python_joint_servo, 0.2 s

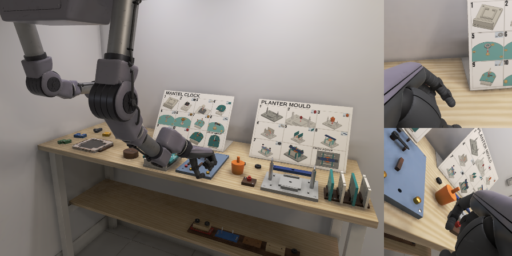R joints -23 0 73 -84 -34 86, 301 -339 53, 7 -42 -90, 90 -37 24, 17, tips 15 25 108, 23 69 110, 5 43 74, -11 40 66, -27 38 59. L joints 7 2 80 23 -48 16, 531 207 135, 6 -51 -86, -97 -24 8, 15, tips 15 -25 125, 22 -67 125, 5 -43 74, -11 -40 66, -27 -37 59. Torso joints 790. Base. Camera -583 -650 511, 88 38 -28, 40 -92 2
right.servo_j([-0.409, 0.004, 1.276, -1.471, -0.597, 1.507])
right.gripper.move(0.017)
right.move_thumb(0.015, 0.025, 0.108)
right.move_index(0.023, 0.069, 0.110)
right.move_middle(0.005, 0.043, 0.074)
right.move_ring(-0.011, 0.040, 0.066)
right.move_little(-0.027, 0.038, 0.059)
left.servo_j([0.117, 0.031, 1.394, 0.404, -0.840, 0.284])
left.gripper.move(0.015)
left.move_thumb(0.015, -0.025, 0.125)
left.move_index(0.022, -0.067, 0.125)
left.move_middle(0.005, -0.043, 0.074)
left.move_ring(-0.011, -0.040, 0.066)
left.move_little(-0.027, -0.037, 0.059)
torso.move(0.790)
base.move(0.000, 0.000, 0.000)

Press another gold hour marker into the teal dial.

right.servo_j([-0.365, -0.017, 1.275, -1.325, -0.610, 1.469])
right.gripper.move(0.015)
right.move_thumb(0.015, 0.025, 0.109)
right.move_index(0.023, 0.066, 0.110)
right.move_middle(0.005, 0.044, 0.074)
left.servo_j([0.118, 0.031, 1.393, 0.405, -0.840, 0.284])
left.gripper.move(0.014)
left.move_thumb(0.014, -0.026, 0.124)
left.move_index(0.022, -0.067, 0.126)
left.move_middle(0.005, -0.044, 0.074)
left.move_little(-0.027, -0.038, 0.060)
